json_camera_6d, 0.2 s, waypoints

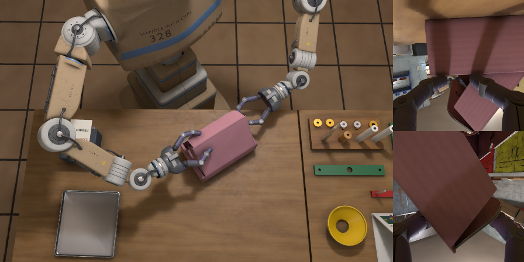R 21 38 1183, 82 -46 33, -55 -81 22, 48, tips 0 -32 146, 0 33 147. L 164 -48 1299, -82 57 0, 55 79 -26, 29, tips 0 23 146, 0 -22 146. Base. Camera 2103, 0 -31 -95
{"right": {"position": [0.021, 0.038, 1.183], "rotation": [-0.164, 0.365, 0.917, -0.545, -0.808, 0.224], "gripper": 0.048, "thumb": [0.000, -0.032, 0.146], "index": [0.000, 0.033, 0.147]}, "left": {"position": [0.164, -0.048, 1.299], "rotation": [0.150, 0.215, 0.965, 0.548, 0.794, -0.262], "gripper": 0.029, "thumb": [0.000, 0.023, 0.146], "index": [0.000, -0.022, 0.146]}, "base": [0.000, 0.000, 0.000]}

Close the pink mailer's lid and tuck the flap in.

{"right": {"position": [0.015, 0.040, 1.208], "rotation": [-0.084, 0.480, 0.874, -0.565, -0.745, 0.355], "gripper": 0.034, "thumb": [0.000, -0.032, 0.146], "index": [0.000, 0.029, 0.146]}, "left": {"position": [0.164, -0.045, 1.311], "rotation": [0.166, 0.191, 0.967, 0.553, 0.794, -0.252], "gripper": 0.032, "thumb": [0.000, 0.023, 0.146], "index": [0.000, -0.023, 0.147]}, "base": [0.000, 0.000, 0.000]}
